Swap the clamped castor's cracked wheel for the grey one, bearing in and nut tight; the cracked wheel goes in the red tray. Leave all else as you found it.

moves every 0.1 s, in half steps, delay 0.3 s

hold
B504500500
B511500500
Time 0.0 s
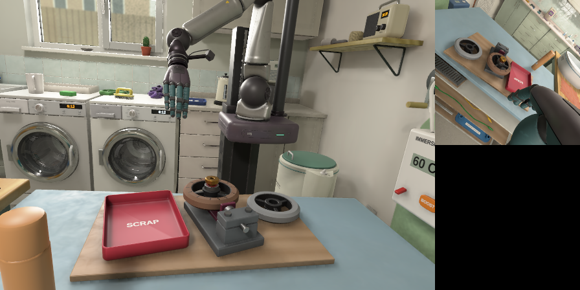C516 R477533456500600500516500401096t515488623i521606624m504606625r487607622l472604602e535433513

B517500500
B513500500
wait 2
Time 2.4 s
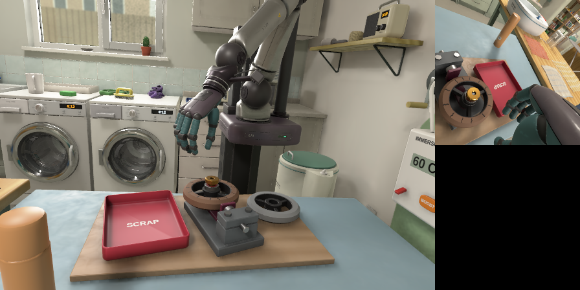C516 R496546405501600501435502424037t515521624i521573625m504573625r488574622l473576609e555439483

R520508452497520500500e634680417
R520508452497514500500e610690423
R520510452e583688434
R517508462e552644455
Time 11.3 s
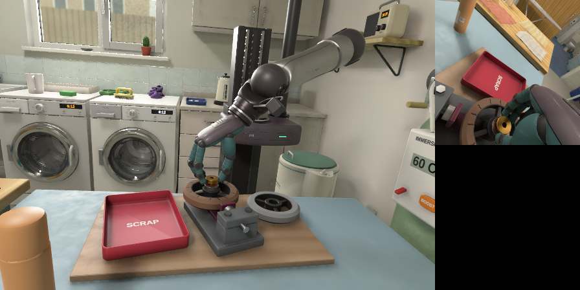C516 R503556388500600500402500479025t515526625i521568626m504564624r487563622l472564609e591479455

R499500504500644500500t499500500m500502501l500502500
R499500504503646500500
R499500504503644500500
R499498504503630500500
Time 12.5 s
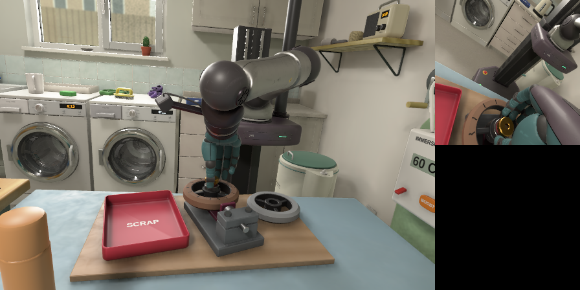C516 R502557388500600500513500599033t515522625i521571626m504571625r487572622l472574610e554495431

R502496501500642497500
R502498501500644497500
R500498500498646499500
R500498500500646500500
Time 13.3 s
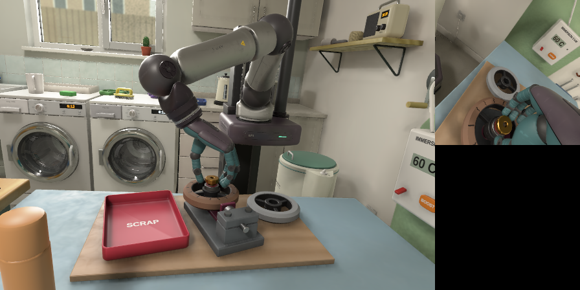C516 R503557387499600500600501500033t515522625i521571626m504571625r487572622l472574610e536477438

R497498503500646500500
R499498504500646500500
R499498504499644502500
R498498506499638502500
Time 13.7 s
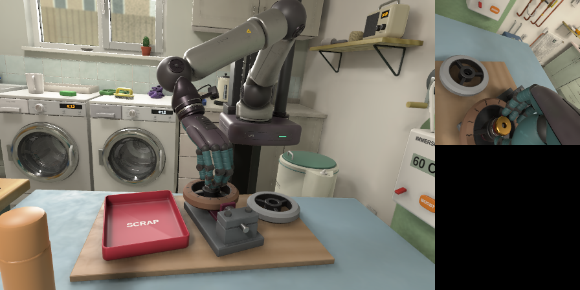C516 R503556387500600500569500428033t515522625i521571626m504571625r487572622l472574610e545466445

R499498504499628502500
R497498503500618503500e618528528
R499498502500606503500
R498496499499590504500
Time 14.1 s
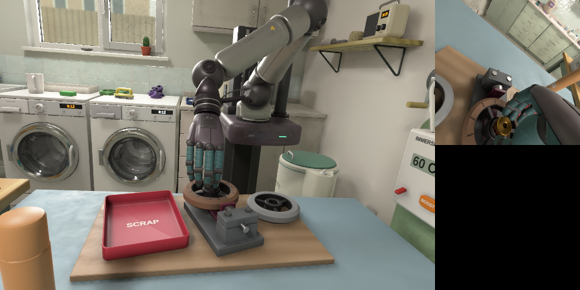C516 R503557387501600501498501400033t515522625i521571626m504571625r487572622l472574610e561460454

R500494497497560503500
R501494498497532503500
hold
hold
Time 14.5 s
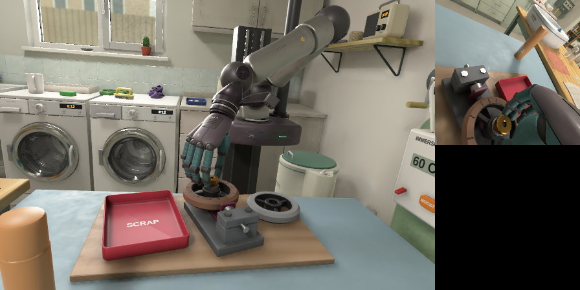C516 R502557388501600501445501417033t515522625i521571626m504571625r487572622l472574610e578465457

hold
hold
R499500502t500506500i500494500m500495500r500494500l500495500
R499500502500496500500
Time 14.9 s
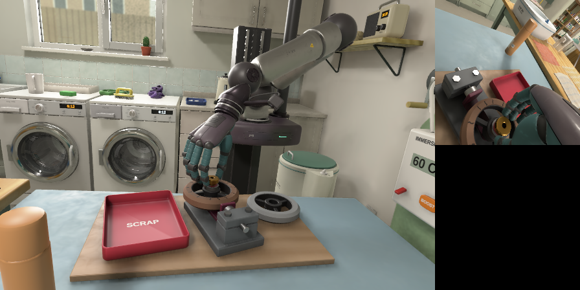C516 R503556387500600500437500422033t515522625i521571626m504571625r487572622l472574610e584470457

R499502502500492500500t500505500i500494500m500495500r500494500l501495500
R499502502500482500500t500500499i500499499m500495500r500494500l501494500
R499502502501462498500m500495500r500494500l500494500
R499502502501438498500m500495500r500494499l500494500
R499500502501410498500t500504500i500498500m500501500r500498499e392442494
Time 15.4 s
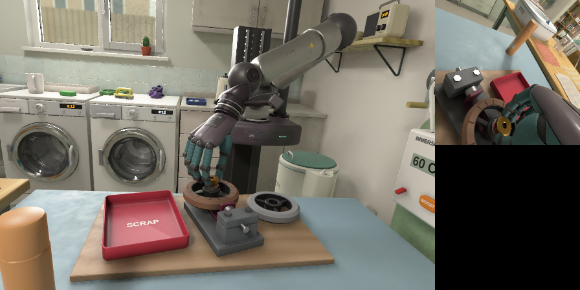C516 R503556387500600500438500421025t515526625i521566626m504566625r487566622l472569610e584469457

R500498500498388499500t500509498i500495499m500500499
R501496498497372500500t500514497i500491498m500499499
R501496498496362499500t501513497m500497499
R500496500496358499500t502513497i500491498m500496499
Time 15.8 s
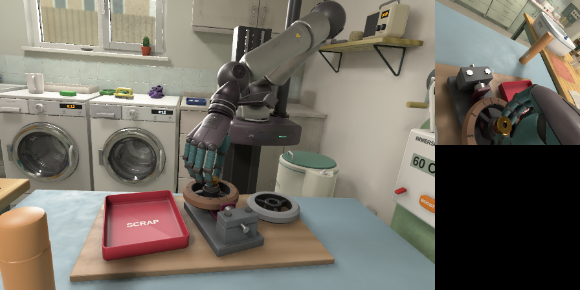C516 R503557387500600501463501407024t515526624i521567625m504562625r487559621l472561610e573461457

R500496500498356499500t503514497r500499500
R500496503498354499500
R500498503500354497500t502515496m501498499
R500498506500354497500
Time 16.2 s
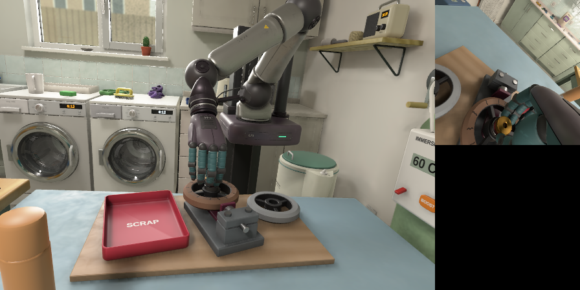C516 R503557387499600501533501406022t514527624i521565625m504562625r487560621l473561610e554460452

R500498506501356498500
R500498506501356498500
R500498506501356498500
R500498506501356498500
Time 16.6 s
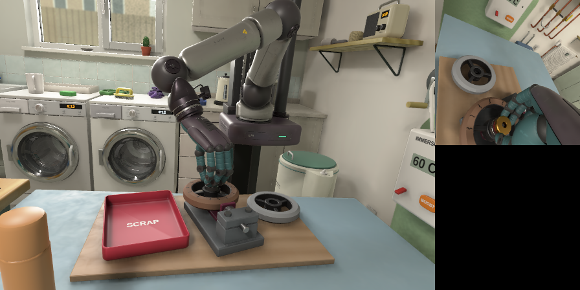C516 R503557387499600500591501458021t515527624i521565625m504562625r487559621l473561610e539468443

R499498504501356498500
R499498504500356500500
R499498504500356500500
R499498504502356501500
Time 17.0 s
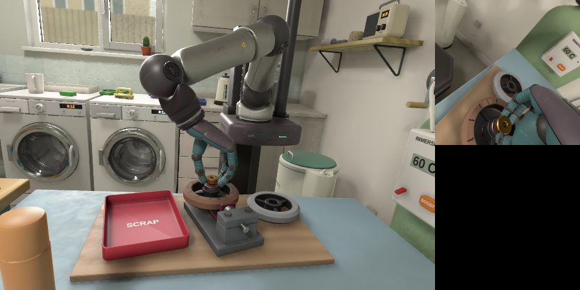C516 R503557387500600500593500536022t515528624i521566626m504563625r487559621l473561610e534479437

R497498503502356501500e596510498
R497498503502354501500e631512507
R497498503502354501500e659520517
R497498503502354501500e676528532
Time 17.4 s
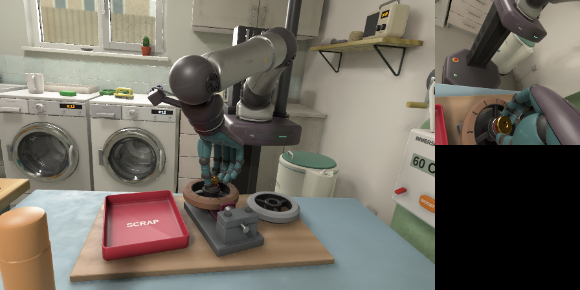C516 R503557387500600499540501591022t514528624i521566626m504563625r487559621l473561610e540485434

R496498502502354501500t504513496e679542543
R496498502502354501500e673548556
R496496502499354502500e660556563
R496496499499354502500e629524571
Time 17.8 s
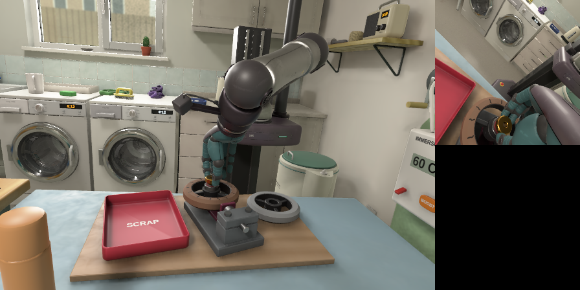C516 R503557387501600499463501593021t514528624i521566625m504563625r487559621l473561610e562487436

R496494499497356503500
R496496499497368503500
R496496499497388503500
R497496500497422503500
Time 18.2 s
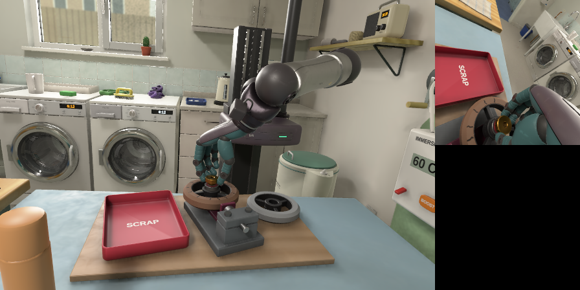C516 R503557388502600501408501539021t516527624i521566625m504562624r487559621l473561610e587493445

hold
hold
hold
hold
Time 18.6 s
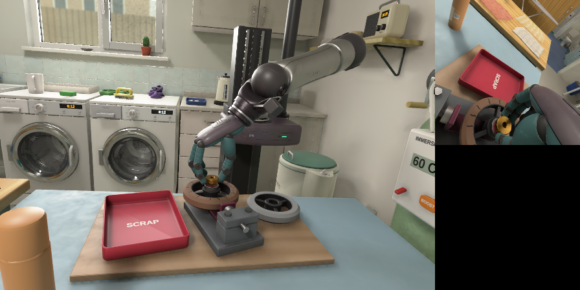C516 R503556388501600501403501475022t516527624i521565625m504562624r487559621l473561610e591480454

hold
R498498499498508499500t501512498i499493498m500499500
R498498499498518499500t500505499i500497499
R498498499498540499500t500499500i500501500m500501500r500501500l500501500
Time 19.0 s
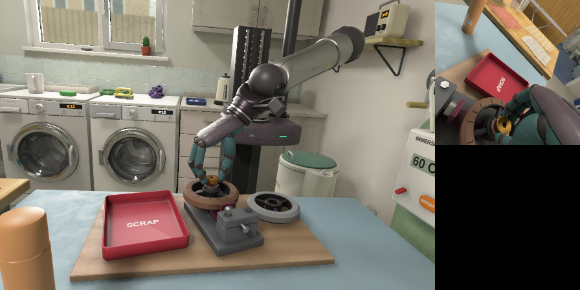C516 R503556388499600501406500467022t516527624i521565625m504562625r487559621l473561610e591478456

R498498499498564499500t501497500i500503500m500503500r500503500l500503500
R498498499498594499500t501496500i500505500m500505500r500505500l500505500
R500500500500620500500
R499502502500636500500t500499500m500505500r500509500l500508500
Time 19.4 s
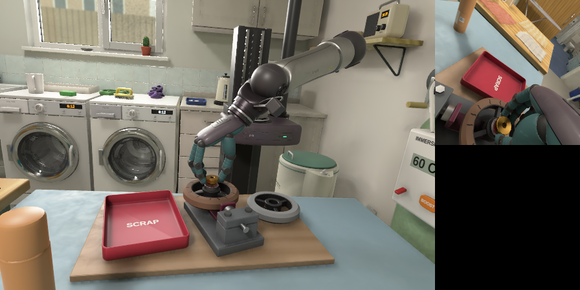C516 R503556388500600500402500478025t515525624i521566625m504563625r487559621l473561610e592481455

R500502503500644500500r500508500l500508500
R499500504500648500500t499501500m500503500
R499500504501646498500
R499498504504632498500
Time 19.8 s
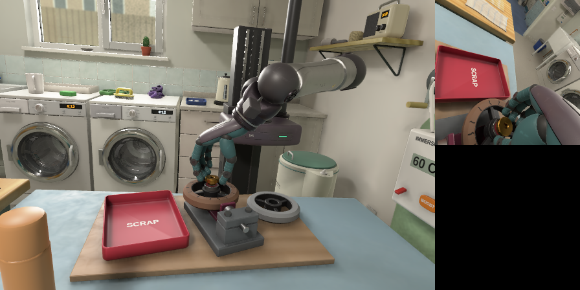C516 R503556387500600499408500539033t516522624i521571625m504569625r487568621l472569610e590496446

R499498504504614498500
R499500507503602497500e383470471
R499500504501596498500e373426489
R500498503500596497500e363402504
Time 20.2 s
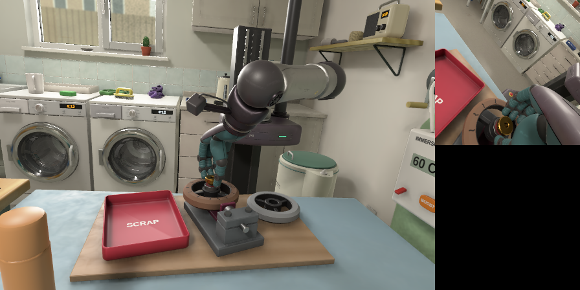C516 R503556387499600499461500592033t515523624i521571625m504571625r487571621l472573610e572502434

R500494500498594499500e363410512
R503492500498604499500e379434515
R503492500500620500500e405456516
R502494501500634500500
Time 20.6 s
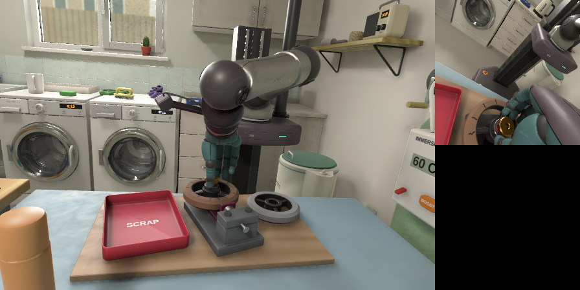C516 R503557387500600500513500599033t515523624i521571625m504571625r487571621l472573610e554495431

R502496501501642498500
R502498501500646497500
R500498500500646497500
R499498502498648499500
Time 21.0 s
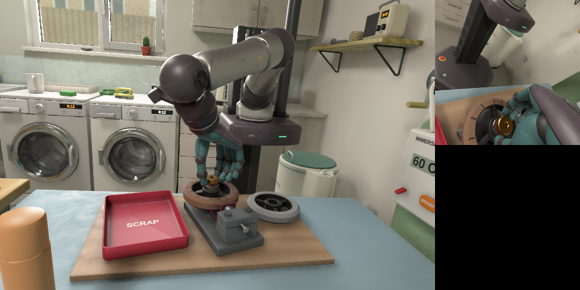C516 R503556387499600500570501571033t515523624i521571625m504571625r487571621l472573610e537485433

R499498502500646500500
R500498503500646500500
R499498502500646500500
R499498502498646499500
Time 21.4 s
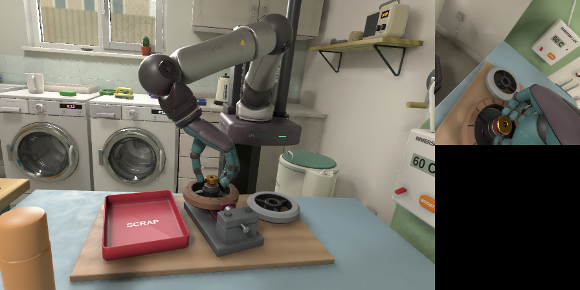C516 R503556387500600500600500500033t515523624i521571625m504571625r487571621l472573610e536477438

R497498503497646500500
R498498506499646502500
R498498506500646500500
R498498506500638500500
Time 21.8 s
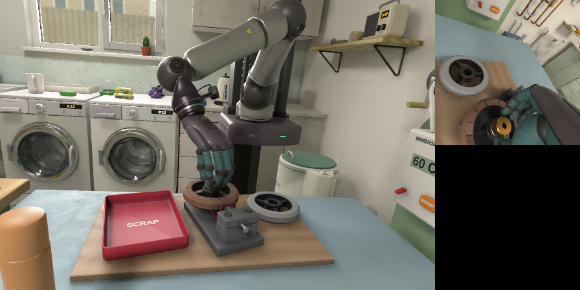C516 R503556386500600501569500428033t515523624i521571625m504571625r487571621l472573610e545466445

R499498504499628502500
R497496503500616503500
R499496502499606504500e620554513
R498494499499590504500
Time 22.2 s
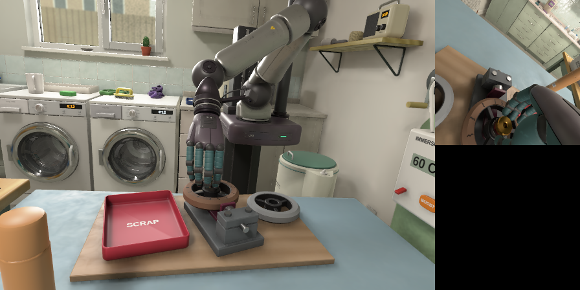C516 R503557387501600501498501400033t515523624i521571625m504571625r487571621l472573610e560459454

R500496497497562503500
hold
hold
R499498502
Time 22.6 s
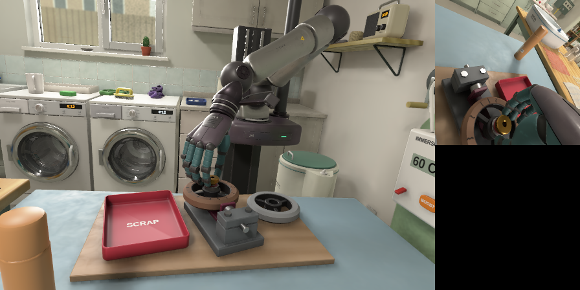C516 R502556388501600501445501417033t515523624i521571625m504571625r487571621l472573610e578465457

hold
hold
R499500502502498501500t500505500i500495500m500496500r500496500l500496500
R499500502500496500500
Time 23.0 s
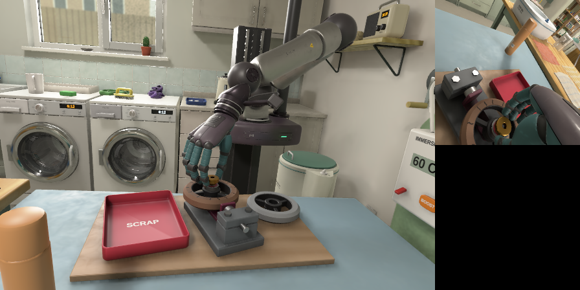C516 R503556387500600500437500423033t515523624i521571625m504571625r487571621l472573610e584470457

R500498500500490500500t500505500i500495500m500496500r500496500l500495500
R499498502500482500500t500499500i500495500m500496500r500496500l500495500
R499500502500462500500i500499500m500496500r500496500l500494500
R499500502500438500500m500496501r500496500l500494500
R499500502500410500500m500496500r500496500l500494500
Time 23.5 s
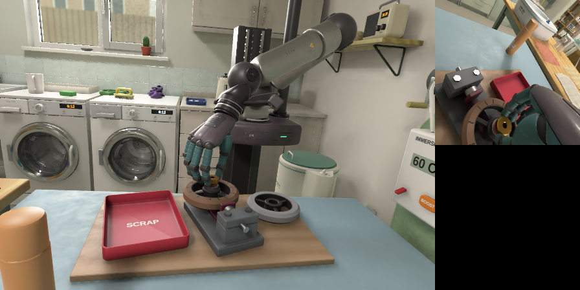C516 R503556387500600500438500421026t515526625i521567626m504567625r487567621l472569610e583469457

R500498500498390499500t500502500i500497500m500500499r500495500l500497500
R500496500498372499500t500508499i499494499m500499499
R503496500497362500500t501513497i499491498m500498499e385504457
R502496501497356500500t502515496i499491497m500497499
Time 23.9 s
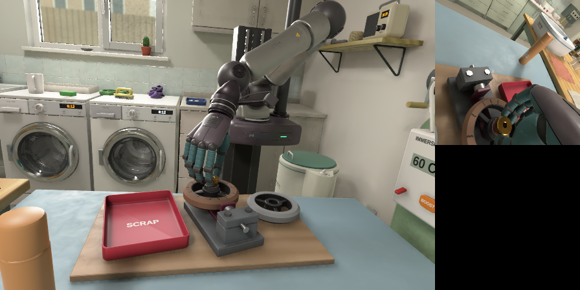C516 R503556387500600501463501407025t515524624i521567626m504562626r487562621l472561610e572461457

R502496501498356499500i500491497
R500496503500354497500t502516496i500490497m500496499r500498500l500499500
R500496503500354497500
R499496504500354497500
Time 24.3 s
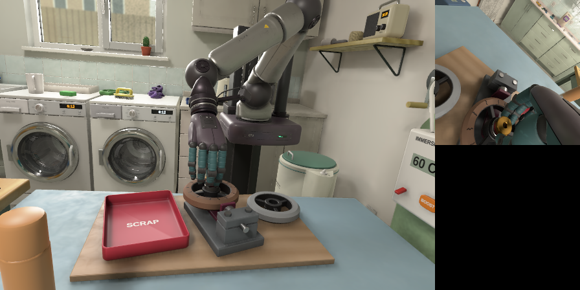C516 R503556387499600501533501406022t515526624i521565626m504562625r487558621l472560610e554459452

R499496504500356497500
R500496506501356498500
R500496506501356498500
R499496504501356498500
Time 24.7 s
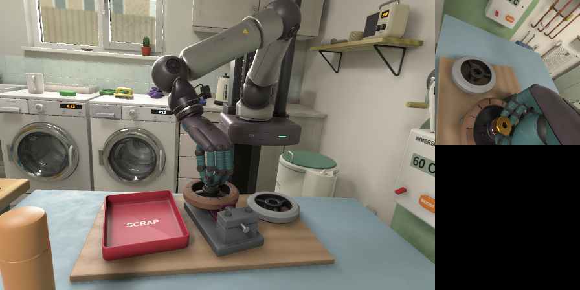C516 R503556387499600500591501458022t515526624i521565626m504561625r487557621l472559610e540468443

R499496504501356498500
R499496504500356500500
R499496504500356500500
R499496504502356501500
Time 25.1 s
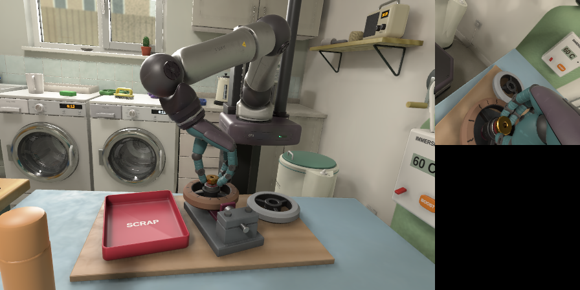C516 R503556387500600500593500536021t515527624i521565626m504562625r487556621l472559610e534479437

R497498503502356501500t501513497i499490498m501495498e592508500
R499498502502354501500t501510497i499492498m501496498e627510509
R499498502503354500500t502510498e656520518
R499498502503354500500e674530530
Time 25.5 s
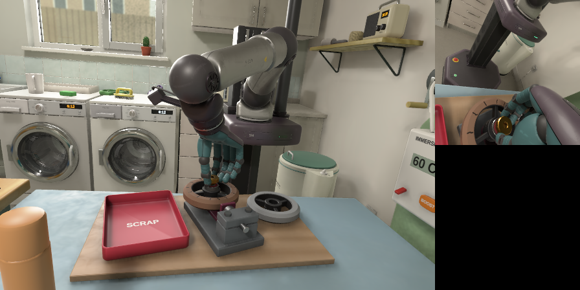C516 R503556387500600499540501591021t514527624i521565626m503562625r487556621l472559610e540485434

R499496502502354501500t502512497e679540543
R499496502502354501500t502514497i500491498e673548556
R497496500500354503500t502516496m500496499e658550564
R497494500499354502500e626518571
